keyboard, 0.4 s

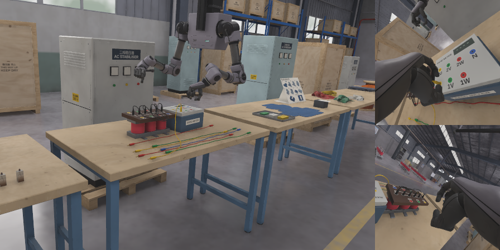R -310 268 2132, 4 80 -60, -3 -60 -80, 10, tips 16 29 109, 22 64 109, 5 44 74, -11 40 66, -27 37 59. L 56 349 1951, -20 97 -15, 93 13 -35, 10, tips 15 -29 109, 22 -64 109, 5 -44 75, -11 -40 66, -27 -38 59. Base. Camera 552, 2 26 97, 100 -7 0

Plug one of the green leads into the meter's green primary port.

R> x1 L> d83 f42 w17 i6 e6 l12 x1
